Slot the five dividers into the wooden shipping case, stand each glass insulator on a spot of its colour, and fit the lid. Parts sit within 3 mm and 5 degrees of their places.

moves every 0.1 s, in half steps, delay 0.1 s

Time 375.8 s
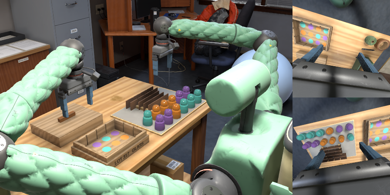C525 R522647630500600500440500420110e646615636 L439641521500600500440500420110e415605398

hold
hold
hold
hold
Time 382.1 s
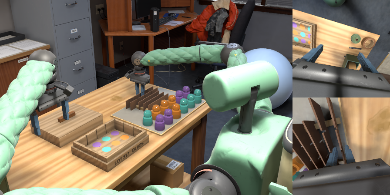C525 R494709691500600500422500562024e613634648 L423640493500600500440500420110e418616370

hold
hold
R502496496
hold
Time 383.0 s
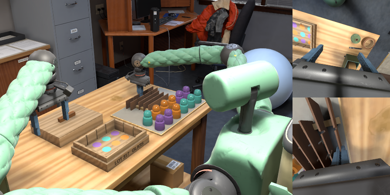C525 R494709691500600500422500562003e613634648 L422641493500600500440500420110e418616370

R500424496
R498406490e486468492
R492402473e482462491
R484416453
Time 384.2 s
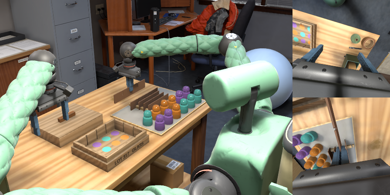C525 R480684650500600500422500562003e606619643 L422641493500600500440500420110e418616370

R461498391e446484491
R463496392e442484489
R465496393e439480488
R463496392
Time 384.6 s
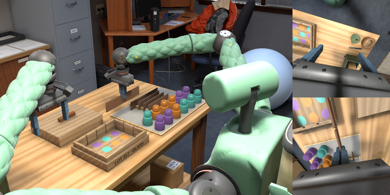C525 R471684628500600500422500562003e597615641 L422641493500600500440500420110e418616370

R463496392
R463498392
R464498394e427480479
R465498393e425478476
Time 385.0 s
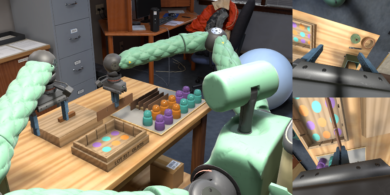C525 R464684608500600500422500562003e588612639 L422641492500600500440500420110e418616370

R465500393e421482474
R466508398e421492474
R471520414e428498477
R479528434
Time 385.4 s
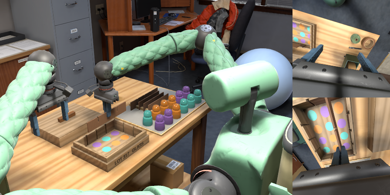C525 R456686585501600500422500562003e571606632 L422641492500600500440500420110e418616370

R489530462
R498526483
R502514496
R504504500
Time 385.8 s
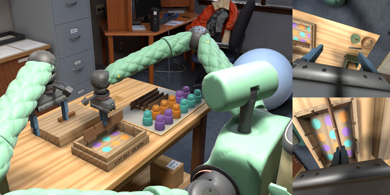C525 R454691580500600500422500562003e567607631 L422641493500600500440500420110e418616370

hold
hold
hold
hold
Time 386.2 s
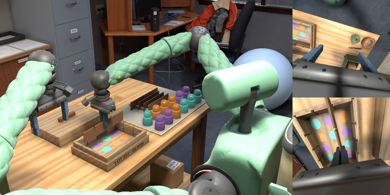C525 R454692580500600500422500562003e566608632 L422641492500600500440500420110e418616370

R504498502
R504498505
hold
hold
hold
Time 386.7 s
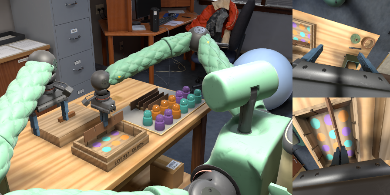C525 R454692580500600500422500562003e567608632 L422641492500600500440500420110e418616370

R503510499
R504522500
R504524500
R504516500
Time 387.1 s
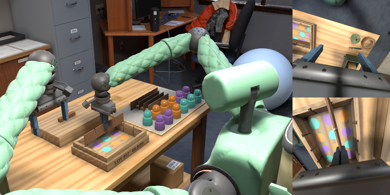C525 R454695580500600500422500562003e566609632 L422641492500600500440500420110e418616370

R503512499
R503512499
R502518501
R504524502e485510499
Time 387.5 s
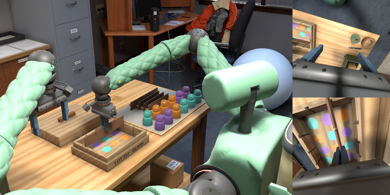C525 R455699580500600500422500562003e565611633 L422641492500600500440500420110e418616370

R504528502e482514499
R503528499
R503532499
R503530499
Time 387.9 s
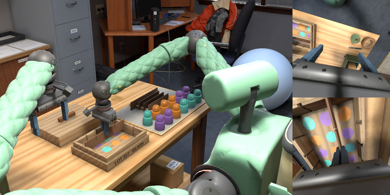C525 R455706580500600500422500562003e564613633 L422641492500600500440500420110e418616370

R504524502
R504518502
R503508499
hold
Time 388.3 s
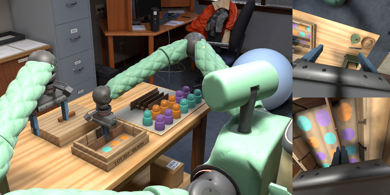C525 R455710580500600500422500562003e563616634 L422641492500600500440500420110e418616370

R503498499
hold
R502498501500500500521
hold
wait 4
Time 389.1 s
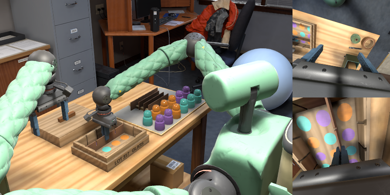C525 R455710580500600500422500562003e563616634 L422641492500600500440500420110e418616370

hold
hold
R503494499
R504478500
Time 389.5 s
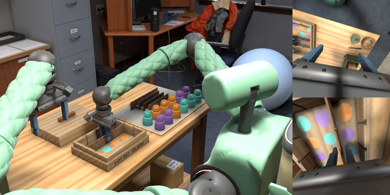C525 R454710580500600500422500562024e563616634 L422641492500600500440500420110e418616370

R504458502
R505436507e510478494
R511424517
R521426541
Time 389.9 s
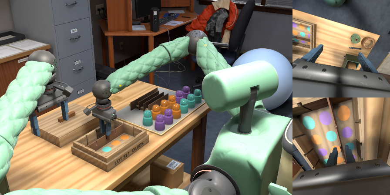C525 R455701581500600500422500562024e565613633 L422641492500600500440500420110e418616370

R534442568
R541464592e563508522
R547482602e565516523
R547494602e560524523
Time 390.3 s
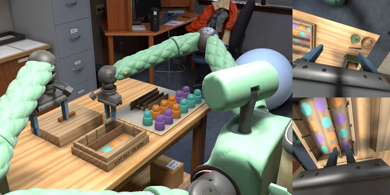C525 R461691596500600500422500562024e577610636 L422641493500600500440500420110e418616370

R548496605e560528523
R546496604e557528521
R548496605e556528519
R549498603e551526516
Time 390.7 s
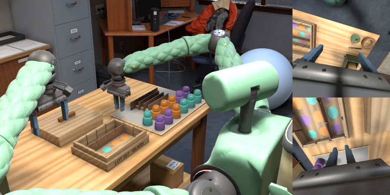C525 R472691620500600500422500562024e596616642 L422641492500600500440500420110e418616370

R549498603e545526513
R549498603e544526512
R547498602e538526509
R548496605e536524508
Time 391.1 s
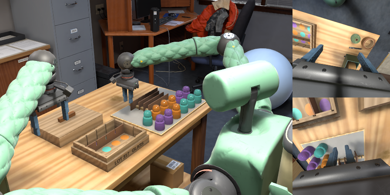C525 R480691639500600500422500562024e605620644 L422641493500600500440500420110e418616370

R548498605e530524507
R548498605e526522507
R545498601e520522506
R545498602e516518504
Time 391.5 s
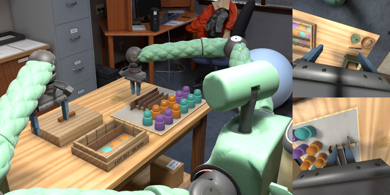C525 R490691661500600499422500562024e615624645 L422641493500600500440500420110e418616370

R546500600e512518504
R540500590e504516505
R534504573e498512504
R524508549e494512503
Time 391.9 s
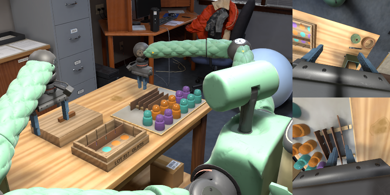C525 R499692682500600499422500562024e621628646 L422640493500600500440500420110e418616370

R514510528
R506506510
hold
hold
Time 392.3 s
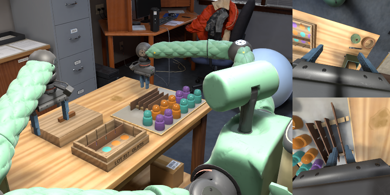C525 R501694686500600500422500562024e622630646 L422641493500600500440500420110e418616370

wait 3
R498494495
R497494494
hold
hold
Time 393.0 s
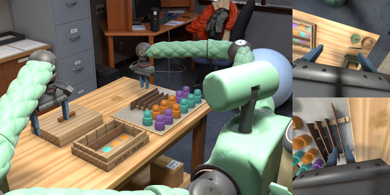C525 R501694686500600500422500562024e621629646 L422641493500600500440500420110e418616370

hold
R501510498
R501524498
R502540496
R502548496
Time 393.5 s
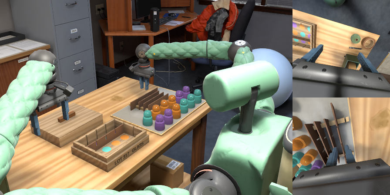C525 R501696686500600500422500562024e621630646 L422641493500600500440500420110e418616370

R501550498
R501546498e479512505
R501532498
R502518496502500501476
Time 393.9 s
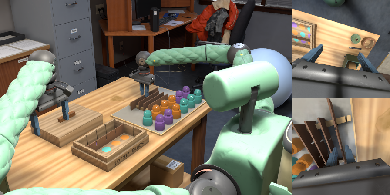C525 R501707686500600500422500562024e621634647 L422641493500600500440500420110e418616370

R502508496
R501502498
hold
hold
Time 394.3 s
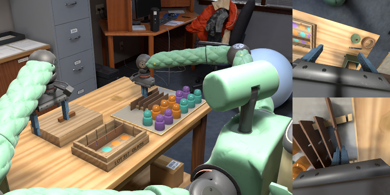C525 R501710686500600500422500562003e621635647 L422640493500600500440500420110e418616370

hold
hold
R500480496
R500456496
R500422496
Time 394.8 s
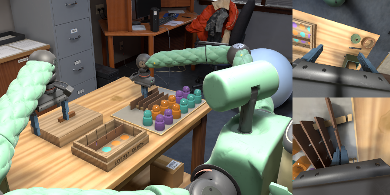C525 R501707686500600500422500562003e621634647 L422641493500600500440500420110e418616370

R500402491e488468493
R495400472e483466493
R486416450e481466492
R476438421
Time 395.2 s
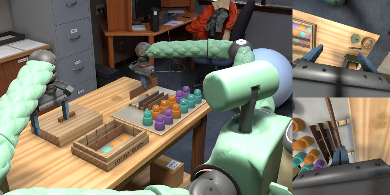C525 R499689681500600501422499562003e622627645 L423640493500600500440500420110e418616370

R472460403
R470480391
R469490388e468480496
R467496385e462478495
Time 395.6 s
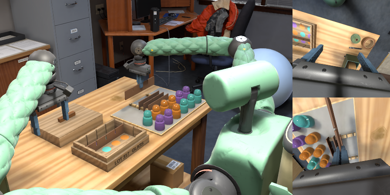C525 R494684663500600501422499562003e620624645 L422641493500600500440500420110e418616370

R467496387e456480497
R467498387e454480496
R468498385
R468498385
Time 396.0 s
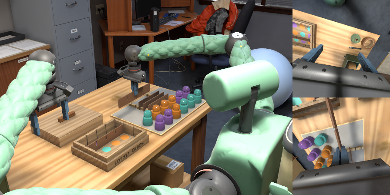C525 R486684637500600501422500562003e613618643 L422641493500600500440500420110e418616370

R469496388e443478492
R468496390e438474489
R467496387e431476488
R469496388e430478487
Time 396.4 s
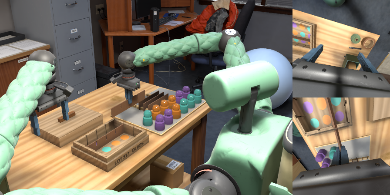C525 R480684617500600501422500563003e605614642 L422641493500600500440500420110e418616370

R469498388e426480485
R469496388e424476482
R470498391e421478478
R469500388e416478475
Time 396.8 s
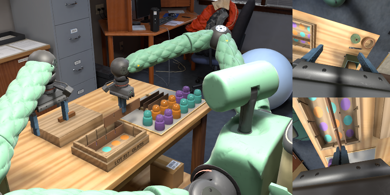C525 R473684594500600501422500563003e593609638 L422641492500600500440500420110e418616370

R472508392e417482473
R475518407e423494479
R483530430e434504483
R491532461e454514493
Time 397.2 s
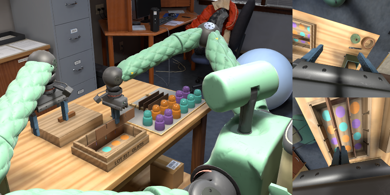C525 R467688572500600501422500562003e575604632 L422641492500600500440500420110e418616370

R497526485e473514499
R502514496e483512502
Re488508501
hold
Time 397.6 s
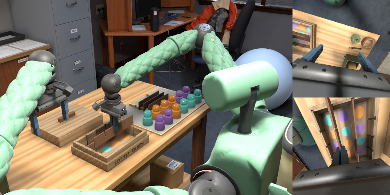C525 R466692570500600500422500563003e572605632 L422641493500600500440500420110e418616370

hold
hold
hold
R504498505
R506498506
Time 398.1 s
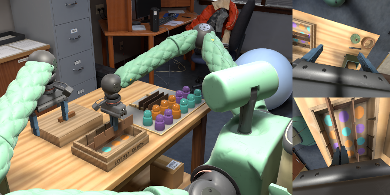C525 R466692570500600501422500562003e572605632 L422641492500600500440500420110e418616370

hold
hold
hold
R502512501
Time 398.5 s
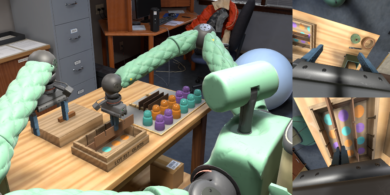C525 R467692571500600501422500563003e573605632 L422641492500600500440500420110e418616370

R502522501
R504524500
R504516500
R503514499
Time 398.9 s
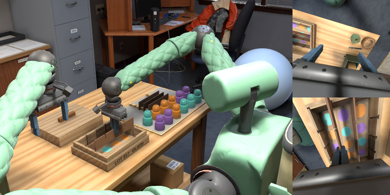C525 R467696571500600500422500562003e572607633 L422641492500600500440500420110e418616370

R503512499
R503518499e486510501
R502522501e486512501
R502528501e483518502
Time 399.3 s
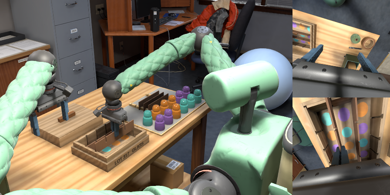C525 R467700571500600501422500563003e571608633 L422641492500600500440500420110e418616370

R504532502e484522505
R504530500e484522505
R503528499e482520504
R502524501e483518502
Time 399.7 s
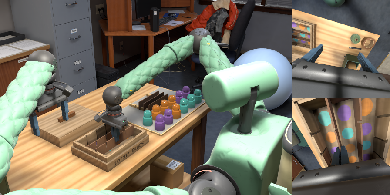C525 R467707571500600501422500563003e569611634 L422641492500600500440500420110e418616370

R502518501
R502510501
hold
hold
R502498501
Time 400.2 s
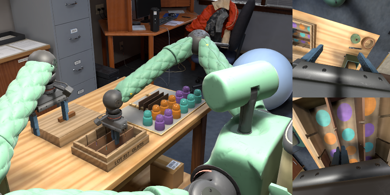C525 R467710571500600500422500563003e568612634 L422641492500600500440500420110e418616370

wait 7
R503498499500500500521
hold
hold
hold
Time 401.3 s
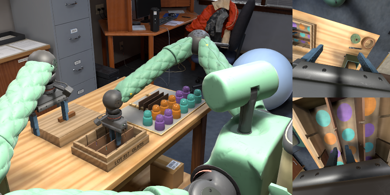C525 R467710571500600500422500563024e567612634 L422641492500600500440500420110e418616370

R504492502
R504476502
R504458502
R505436507
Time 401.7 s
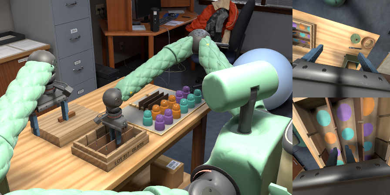C525 R467706571500600501422500563024e569611634 L422641492500600500440500420110e418616370

R510422519e530478500
R520426547e548486508
R530444575e563500518
R539468596e571518524
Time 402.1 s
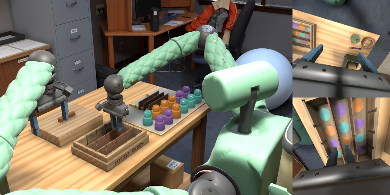C525 R470693580500600500422500563024e580608635 L422641492500600500440500420110e418616370

R541484606e572526527
R542494609e568532525
R542496609e566530522
R543498607e563532518
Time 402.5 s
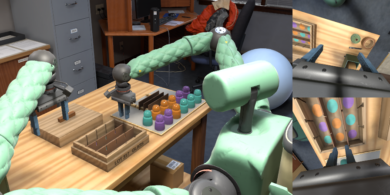C525 R478691602500600500422500562024e597613640 L422641493500600500440500420110e418616370

R542498609e559532516
R543498607e554530513
R542498609e548530512
R542498609e547526509
